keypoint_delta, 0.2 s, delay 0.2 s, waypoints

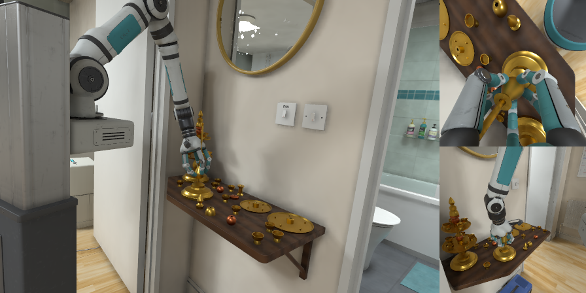R -63 283 1043, 33 93 -17, -48 32 82, 34, tips 0 -26 145, 23 -8 145, 14 21 146, -15 20 145, -24 -7 146. Base. Camera 384, 1 16 99, 100 -9 0

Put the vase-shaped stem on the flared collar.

R500515500494505512508496488t500527484i469514477m480467473r518468475l534511476 B500500500
